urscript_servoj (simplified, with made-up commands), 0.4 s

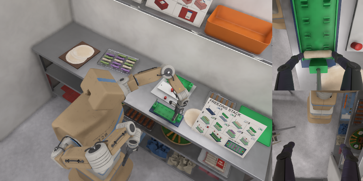R joints 136 -2 -103 107 -61 39 113, 282 -32 242, 0 0 -100, 0 100 0, 126, tips 0 -74 146, 0 74 147. L joints -58 133 17 86 -41 23 35, 388 503 40, 0 0 -100, 1 100 0, 77, tips 0 48 146, 0 -46 147. Torso joints 533. Base. Camera 455 -461 1414, -26 57 -78, 85 52 9
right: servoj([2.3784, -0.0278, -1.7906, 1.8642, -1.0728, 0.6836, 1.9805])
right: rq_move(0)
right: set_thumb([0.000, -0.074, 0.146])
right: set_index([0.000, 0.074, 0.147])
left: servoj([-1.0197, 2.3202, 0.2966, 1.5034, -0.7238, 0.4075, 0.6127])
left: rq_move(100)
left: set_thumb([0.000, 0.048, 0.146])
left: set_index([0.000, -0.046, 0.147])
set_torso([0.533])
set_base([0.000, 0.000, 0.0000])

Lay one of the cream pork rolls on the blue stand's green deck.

right: servoj([2.3785, -0.0281, -1.7908, 1.8633, -1.0729, 0.6841, 1.9799])
left: servoj([-1.0152, 2.3177, 0.2945, 1.5049, -0.7243, 0.4068, 0.6111])
left: rq_move(90)
left: set_thumb([0.000, 0.051, 0.146])
left: set_index([0.000, -0.049, 0.146])
set_base([0.000, 0.000, -0.0001])
